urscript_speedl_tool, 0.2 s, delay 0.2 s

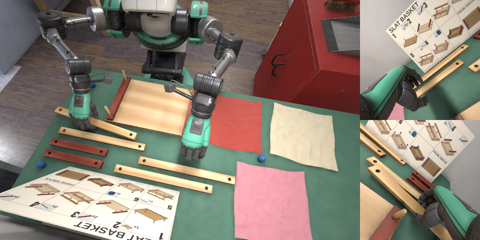R -338 669 357, 0 100 1, -15 1 -99, 22, tips 16 30 124, 21 68 125, 4 66 125, -12 63 121, -28 64 109. L 34 581 221, 0 100 0, 28 0 96, 37, tips 15 -21 124, 21 -73 126, 4 -73 125, -13 -74 121, -28 -76 110. Base. Camera 1511, 1 88 48, 100 -1 0

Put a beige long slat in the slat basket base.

speedl(in_tool([0.000, -0.001, -0.103, 0.00, 0.00, 0.00]), a=5) # right
rq_move(234) # right
set_thumb([0.000, 0.000, 0.000]) # right
set_index([0.000, 0.000, 0.000]) # right
set_middle([0.000, 0.000, 0.000]) # right
set_ring([0.000, 0.000, 0.000]) # right
set_little([0.000, 0.000, 0.000]) # right
speedl(in_tool([0.000, 0.000, 0.000, 0.00, 0.00, 0.00]), a=5) # left
rq_move(155) # left
set_thumb([0.000, 0.000, 0.000]) # left
set_index([0.000, 0.000, 0.000]) # left
set_middle([0.000, 0.000, 0.000]) # left
set_ring([0.000, 0.000, 0.000]) # left
set_little([0.000, 0.000, 0.000]) # left
set_base([0.000, 0.000, 0.00])
